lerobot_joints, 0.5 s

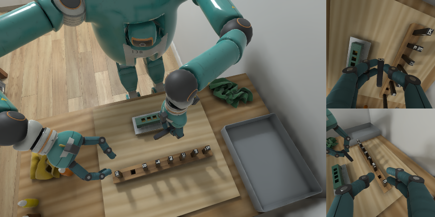R joints 73 86 -50 96 -59 49 -126, 585 -259 1034, 44 63 -64, 82 -58 -1, 26, tips 0 -22 146, 12 21 146, -12 21 146. L joints 106 24 -61 68 85 -98 -104, 535 -47 987, 2 -5 -100, 98 17 2, 9, tips 0 13 145, 12 -13 147, -12 -13 146. Torso joints 446. Base. Camera 722 -161 1551, -42 18 -89, 36 93 3
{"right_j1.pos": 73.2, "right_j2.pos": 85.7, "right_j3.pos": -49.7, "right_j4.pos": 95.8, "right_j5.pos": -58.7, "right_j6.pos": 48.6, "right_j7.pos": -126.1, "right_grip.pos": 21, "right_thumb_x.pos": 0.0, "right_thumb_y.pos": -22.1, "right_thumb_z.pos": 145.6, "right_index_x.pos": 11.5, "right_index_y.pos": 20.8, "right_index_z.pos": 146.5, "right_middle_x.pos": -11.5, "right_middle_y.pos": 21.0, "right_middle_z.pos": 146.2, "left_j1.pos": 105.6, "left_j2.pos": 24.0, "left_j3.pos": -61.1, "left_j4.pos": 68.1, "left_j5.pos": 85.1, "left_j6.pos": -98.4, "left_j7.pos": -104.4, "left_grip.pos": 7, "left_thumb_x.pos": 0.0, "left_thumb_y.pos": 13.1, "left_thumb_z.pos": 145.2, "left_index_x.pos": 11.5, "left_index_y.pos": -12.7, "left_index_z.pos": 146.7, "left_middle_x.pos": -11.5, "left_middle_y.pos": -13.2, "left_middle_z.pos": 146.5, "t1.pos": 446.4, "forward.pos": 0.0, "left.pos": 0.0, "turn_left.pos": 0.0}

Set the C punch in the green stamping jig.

{"right_j1.pos": 73.2, "right_j2.pos": 85.7, "right_j3.pos": -49.7, "right_j4.pos": 95.7, "right_j5.pos": -58.7, "right_j6.pos": 48.6, "right_j7.pos": -126.1, "right_grip.pos": 21, "right_thumb_x.pos": 0.0, "right_thumb_y.pos": -22.4, "right_thumb_z.pos": 145.0, "right_index_x.pos": 11.5, "right_index_y.pos": 20.9, "right_index_z.pos": 146.4, "right_middle_x.pos": -11.5, "right_middle_y.pos": 21.1, "right_middle_z.pos": 146.2, "left_j1.pos": 111.7, "left_j2.pos": 24.7, "left_j3.pos": -68.3, "left_j4.pos": 78.4, "left_j5.pos": 77.1, "left_j6.pos": -98.5, "left_j7.pos": -127.3, "left_grip.pos": 0, "left_thumb_x.pos": 0.0, "left_thumb_y.pos": 0.8, "left_thumb_z.pos": 140.1, "left_index_x.pos": 11.5, "left_index_y.pos": -2.6, "left_index_z.pos": 143.1, "left_middle_x.pos": -11.5, "left_middle_y.pos": -3.8, "left_middle_z.pos": 142.9, "t1.pos": 446.3, "forward.pos": 0.0, "left.pos": 0.0, "turn_left.pos": 0.0}
